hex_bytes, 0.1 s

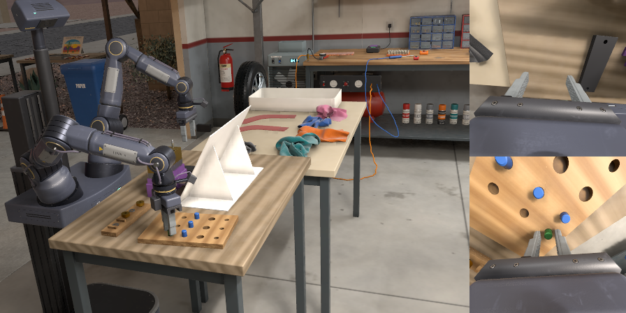R -242 685 1346, 0 100 0, 53 0 -85, 27. L -241 611 2073, 0 100 0, -34 0 -94, 74. Base. Camera 723, -2 33 94, 100 6 0

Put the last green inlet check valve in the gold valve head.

8008057FF800800800FF380080080080080080053F800800800
